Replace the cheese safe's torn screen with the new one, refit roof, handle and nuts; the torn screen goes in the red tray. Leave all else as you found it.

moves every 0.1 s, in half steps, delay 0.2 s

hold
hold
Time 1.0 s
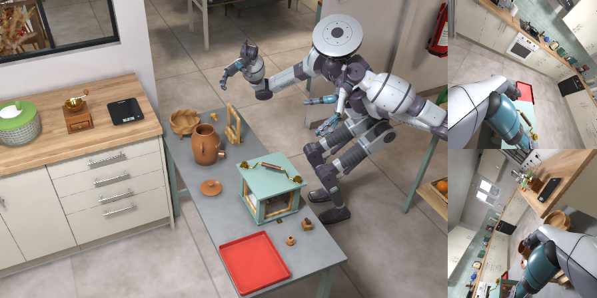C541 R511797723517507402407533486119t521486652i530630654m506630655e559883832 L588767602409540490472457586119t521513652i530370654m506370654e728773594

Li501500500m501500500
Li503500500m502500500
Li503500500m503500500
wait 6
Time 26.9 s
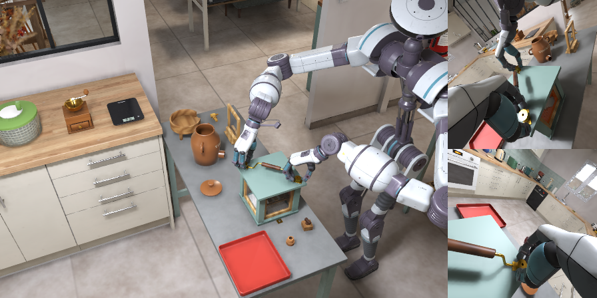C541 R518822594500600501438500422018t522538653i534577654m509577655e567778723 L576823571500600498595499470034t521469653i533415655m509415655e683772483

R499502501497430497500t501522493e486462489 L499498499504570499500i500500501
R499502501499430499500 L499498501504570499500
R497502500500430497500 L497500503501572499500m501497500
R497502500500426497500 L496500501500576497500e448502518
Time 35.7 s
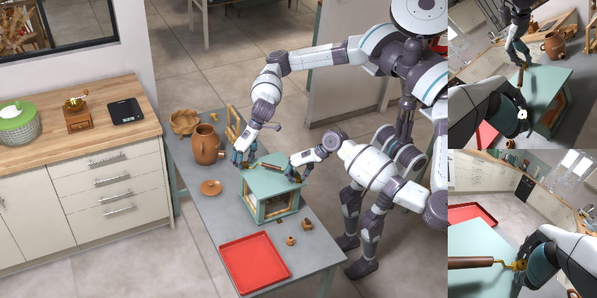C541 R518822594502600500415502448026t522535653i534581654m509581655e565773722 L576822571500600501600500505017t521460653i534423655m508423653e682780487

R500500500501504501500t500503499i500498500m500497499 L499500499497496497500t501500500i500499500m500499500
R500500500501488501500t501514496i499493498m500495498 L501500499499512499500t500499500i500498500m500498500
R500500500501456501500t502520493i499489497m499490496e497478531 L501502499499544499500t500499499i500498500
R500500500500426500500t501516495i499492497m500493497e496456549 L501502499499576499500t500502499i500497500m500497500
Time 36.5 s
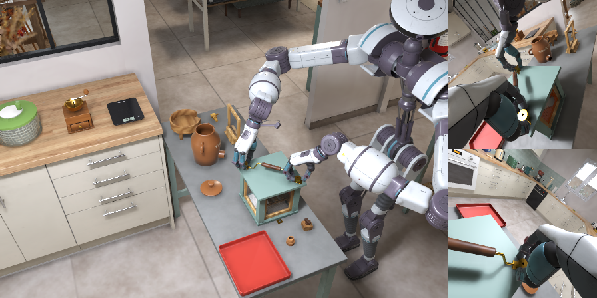C541 R518822594500600501437501422018t522540653i534578654m509578654e564770725 L576823571500600498595499470030t522467653i533415655m508417653e684777485

R499500501499434499500 L499498499501566499500i501502500e480434486
R499500499499436496500 L500500500503566497500e472450494
R499500499500434497500 L497500500501566499500
R499500499499428499500 L496502501501572499500m500499501
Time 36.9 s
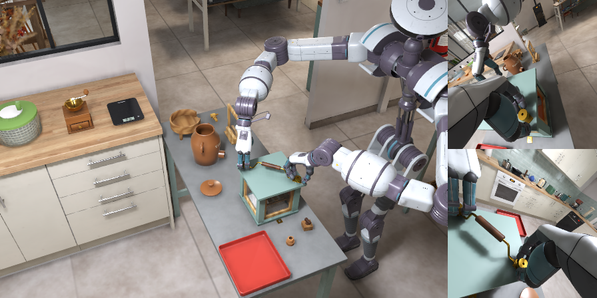C541 R518822594500600501490501401017t522540653i534577654m508577654e561758724 L576822570500600499564499423034t522469654i534414655m509416654e681764482

R499500499499424499500 L499500499503576497500
R499500499501420499500e486510421 L500500500503582497500
R501500499503408500500 L499500501500592497500
R503500500503396500500t498521493i499486496m500493498 L499500504499602499500e399500546
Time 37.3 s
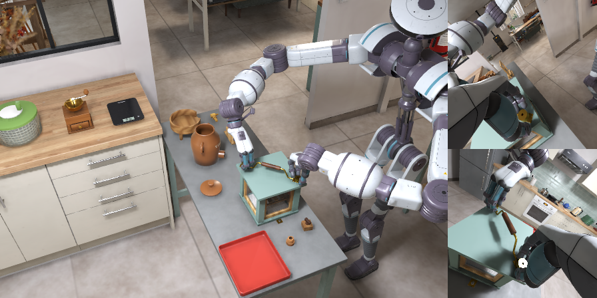C541 R517822594500600499537499407018t524539653i533579655m508576654e560762716 L575822570500600500521500402034t522469654i534415655m509415655e674766484

R506502503504390499500i501485496m501497499 L499498504499608499500
R510502510507386499500t501522493m500497499e496476363 L503498506497610497500t500497500i500503500m500503500e395490559
R511502517507386501500i502483495m500497499e503468370 L504496507497612497500t500494500i500506500m500506500
R506500528508396503500t505513496i501486496e508472397 L504494510497602497500t499494500m500501500
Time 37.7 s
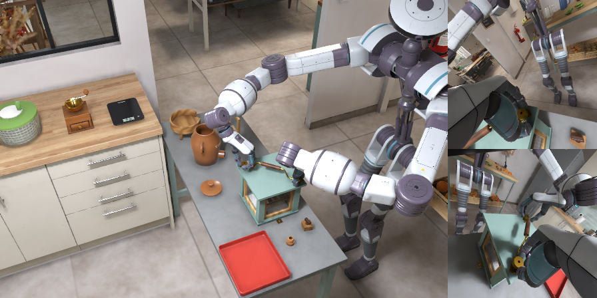C541 R517822590501600497591498458010t518545651i530581655m509570651e557761691 L574823569499600501447500415034t522469654i534415655m509415655e656767493

R500502534508432503500t504501500i501496499m500503501e506482441 L501492513497566497500t499494500i500506500m500501499e448480535
R493502527508470503500t506487503i501503500m501512503 L499498510496528499500t500495500i500506500m500499499e474480514
R489504523t508480504i502509500m501517503 L496498504496508499500t500496498i499501499m500504499e490486504
Rt511480504i502509501m501515503 Lt500489496i499503498m500507498
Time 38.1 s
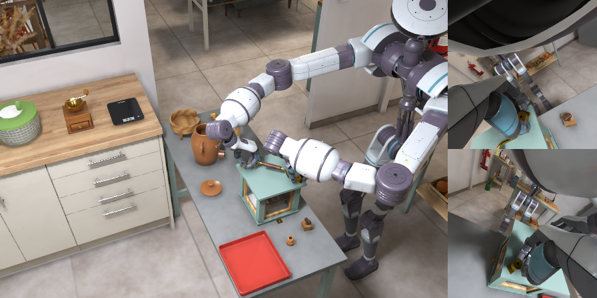C541 R519821592502600498598499519005t511549649i532577654m508571652e559756669 L575822570500600500408500461024t522464654i534423655m509416655e639762504

Rt511487502i501507500 Lt501481494i498507497m500511497
Rt504495501i500502501 Lt501478493i498510497m499510496
Rt500500501 L501498504i498511497
R501502501501504501500t498502500i500499500m500504501 L501498504500496500500e500490497
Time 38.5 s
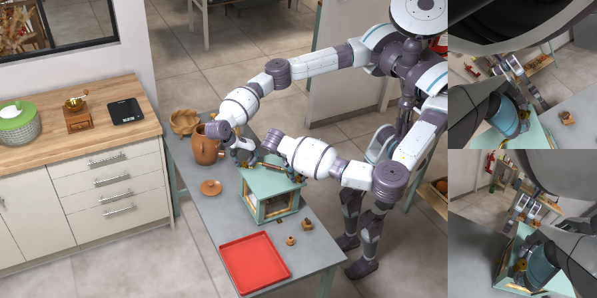C541 R518822594501600500598499520036t523528653i534586655m509584654e558756670 L575823570501600499407501462018t523461653i533423654m509422653e638762504

R500502503501518501500 L501498504500482500500m500508497e506476489
R500502503501556501500t499501499 L500498503501444501500t501479493e533480468
R501504501499592501500 L500496503501408501500
R503504503499606501500m499502502e495528620 L501496501501394501500
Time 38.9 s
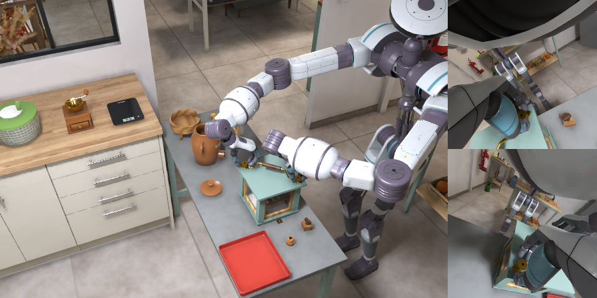C541 R518822594500600501600500501035t522530653i534585655m509586654e558757674 L575823570501600499417500445017t522460653i534423654m508422653e641759501

R503504497499608501500 L500496500501394501500
R503500497499608501500e506516632 L500496500503396503500
R503500503497606500500m500499499 L500496500503396503500
R500500497496598501500e512488612 L500496500503406503500
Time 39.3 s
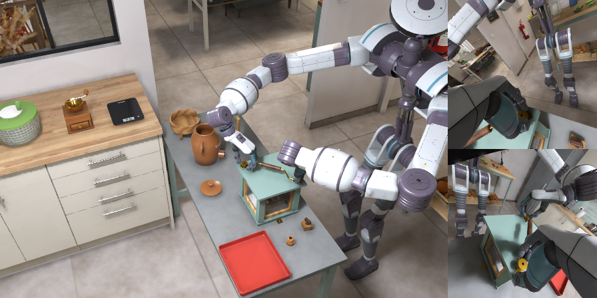C541 R518822594500600503571502429035t521530653i536584654m509587656e558761700 L575823570502600498482499402017t523460653i534423654m509422653e660760489

R496502493496588501500m501498499e509472589 L499496499503416503500
R496506493496580501500i498504501e511472574 L497498497501422504500
R501504499496572501500i499501500e511476559 L499496499500430503500
R503496503496566501500 L499496499500436503500e537504489
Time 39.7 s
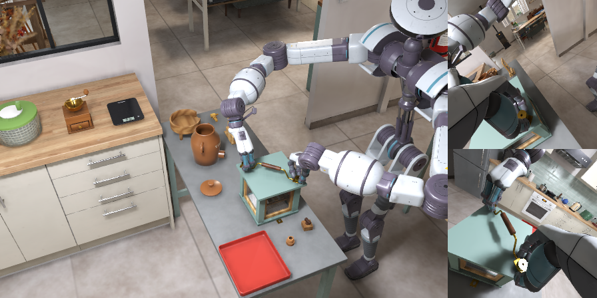C541 R518822594501600502519502402034t521530653i534585655m509586655e559758716 L576823571502600499540499408017t522460653i534423654m509422653e673759483

R501500501497562500500 L499498499500440503500t500480493i498511496m500509496e534536497
R501504499500562500500e507514521 L499498499499438501500e527558504
R501500496499564501500e513550513 L497498497499436501500e520572514
R501504499499566501500e516572504 L497498497499434501500e511574520
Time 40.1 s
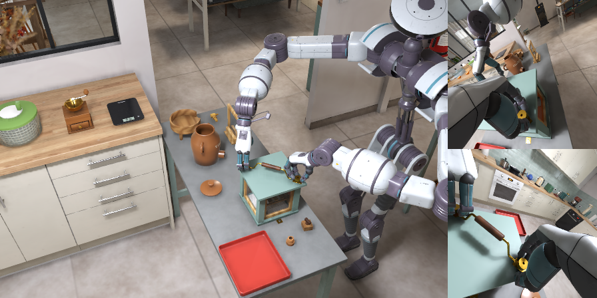C541 R518822594501600501470501405034t521530653i533585654m509585655e561753725 L576823571501600500578499438017t522460653i534423654m509421654e681760481

R499498499500570503500t500501500i501498500m500497500e517584489 L499496496499430501500
R499498499500580503500t500505500i501495500m500494500e521604465 L499498496499420501500
R500502497500588503500t500508500i500492500m500491500e517594446 L497498497499414501500t500483495i498509497m499508497
R500500497503566503500t500510500i500495500m500495500 L499498496496436501500t500493498i499504499m500503499
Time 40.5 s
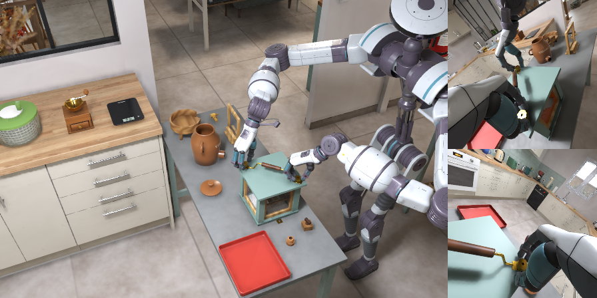C541 R518822594502600499421501438031t521532653i534583654m509582655e565772723 L576822571501600500600499493017t522460653i534423654m509422654e682777485

R500500497503532503500t500503500i500495500m500500499 L499498496497468500500t499500500i500499500m500499500
R501500499503508503500t500499500i500499500m499497499 L500498497497492500500t499500500
R501502499501494501500t501509498i499496499m499493498 L501500499497508500500t500499499i500499500m500498500
R500502500500462500500t502516495i498493497m499490497 L501502499499538499500t500499499i500499500m500498500
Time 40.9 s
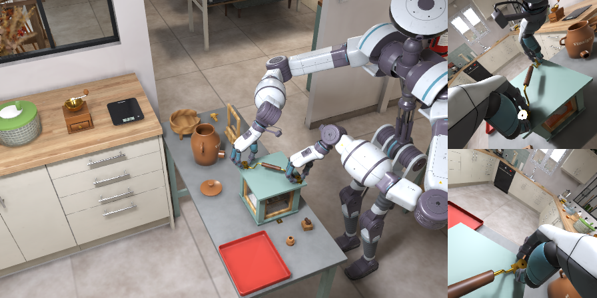C541 R518822594501600499406501465022t521537653i534578655m510579654e566779717 L575822571500600500597500524021t523463653i534422654m509422653e676781489

R501502501501428499500m500492497e498464547 L500502497500572497500t500501499i500498500m500497500
R501502501500416500500t501516495i499492498m500491497e488432548 L500500497501584499500t499505500i500494500m500495501
R500502500499422499500t501517495i499490498m500489497e483416534 L500500497501580499500t499506500i500494500
R501502501499428496500t501520494i499489497m500488496e482416518 L501502499501574499500i500496500
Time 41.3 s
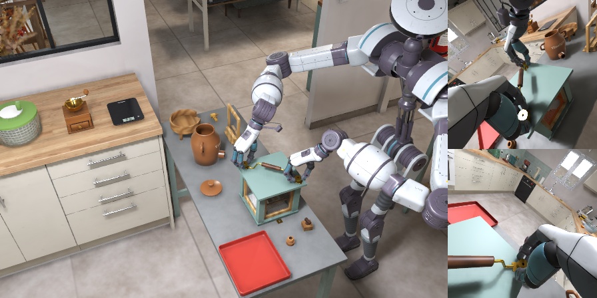C541 R518822594500600501430501428018t522539652i533577654m509577654e565771724 L575822571500600498598499481026t523465653i534419654m509418654e683775484

R500502500499432496500t501521493e484430504 L499500499503570500500t499502500e500464489
R499502501497434497500 L499500499504568499500
R500500500499434499500i498491497 L499498501504566499500
R500502500500434497500 L500500503503566497500m500498500
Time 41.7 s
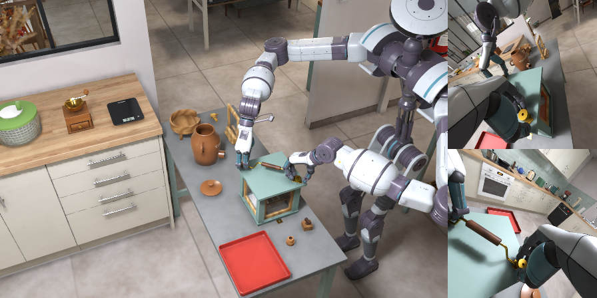C541 R518822594500600501469501405017t522538653i534576654m509577655e562758726 L576822570500600498579499438033t522469653i534415654m509416654e684769482

R500502500500430497500e492516455 L497500500501570499500
R500502500500426497500 L497500500501576499500e445498518
R500502500501420499500 L499500501501582499500e432492522
R500502500501410499500 L497500503500590497500
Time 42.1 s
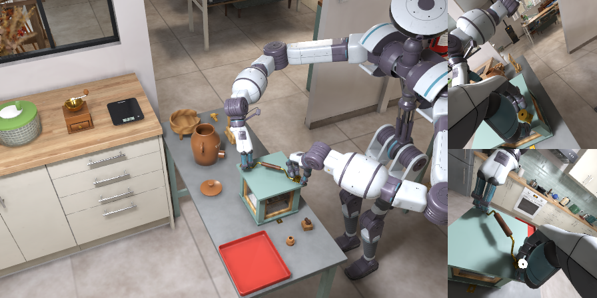C541 R518822594500600500520500402017t522539653i534576654m509577655e561760720 L575822570500600499538499408034t521470653i534415654m509414654e678768484

R501504501504398499500 L497500503500600497500e404500545
R500502500503392500500 L499500504500608497500
R499502499504390501500e495476361 L497498503500610497500i500501500m500501500e396490557
R500502500504390501500 L499500504499612496500t500496500i500504500m500504500
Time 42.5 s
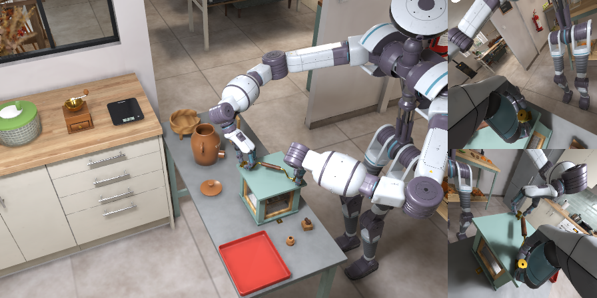C541 R518822594500600498585499447017t523538653i534576654m509576655e557762694 L575822570499600500460499409034t521469653i534415654m509414654e657768493

R500500500506394500500t499518495i499492498m499491497e508470377 L499496504499608496500t500493500i500508500m500508500e412480559
R500500500506426500500t500507498i499497499m500497499 L500498506499574496500t500490500i500510500m500510500
R500500500504466501500t501500500i500501500m501500500 L499498504499534499500i499505500m500505500e470476515
R500502500504494501500t500499500m500500499 L500500503499506499500t500502500i499500500m500501500e489474500
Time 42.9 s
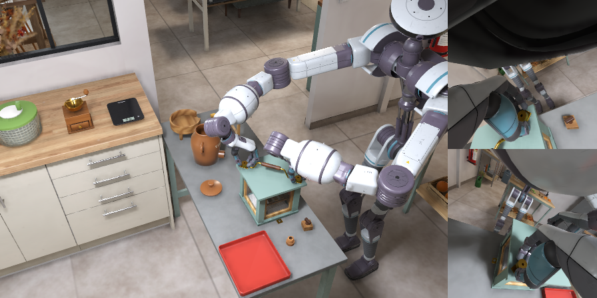C541 R518822594501600499599499512018t523538653i534576654m509576655e558757674 L575822570501600500411501455024t521465653i534420655m509420654e642766502

R499500501504510501500i500501500m500501500 L501500501499490499500t500495498i499503499m500503498e501478493
R499502501503546503500t499500500i500501500m500501500 L500500500500454500500t501485495i499507497m500507496
R500502503501586501500t500498500i500503500m500503500e493518586 L500500500499414501500t502477493i499510497m500510496e562506455
R501502504500604500500t500494500i500507500m500508500 L501500499501396501500t503479494
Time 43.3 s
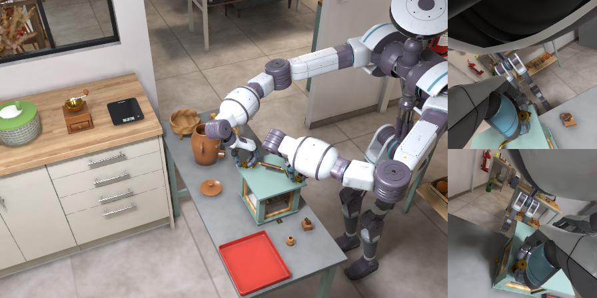C541 R518822593500600500599499512022t523536653i534578654m510578655e558756670 L575822571501600499411501454020t521464653i533423654m509422654e639761503

R500500503499608501500t499494500m499510500e498522629 L501498499501394501500i498510497
R501500501497608500500t499497500i500504500m499506500 L501498499501394501500m499511496
R501496501497606500500m500501500e512508632 L501498499503394503500
R501496499496598501500m500498500e512490615 L503498497503402503500m499510496
